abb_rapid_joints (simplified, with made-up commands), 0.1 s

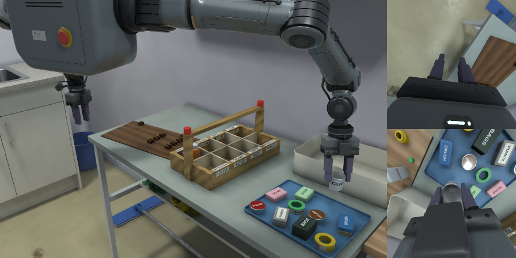R joints 77 80 -117 74 -60 2 -122, 284 -676 121, -17 -10 -98, -47 88 0, 45. L joints 78 72 -121 134 -59 -31 54, 233 310 147, -1 0 -100, 100 -2 -1, 34. Torso joints 564. Base. Camera -674 -751 666, 79 46 -40, 49 -87 -3
T_ROB_R: MoveAbsJ [77.3,80.5,-117.4,73.6,-60.3,2.2,-122.1], v10, fine, tool0;
T_ROB_R: g_MoveTo 44.7;
T_ROB_L: MoveAbsJ [77.8,71.9,-120.7,133.9,-59.4,-30.7,53.6], v10, fine, tool0;
T_ROB_L: g_MoveTo 34.3;
Set_torso [563.6];
Set_base [0.0,0.0,0.0];

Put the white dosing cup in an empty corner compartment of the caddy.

T_ROB_R: MoveAbsJ [82.0,82.3,-113.9,81.0,-68.0,-1.9,-121.1], v400, fine, tool0;
T_ROB_R: g_MoveTo 43.4;
T_ROB_L: MoveAbsJ [77.9,72.0,-120.7,133.9,-59.6,-30.6,53.6], v10, fine, tool0;
Set_base [-0.1,0.1,0.0];
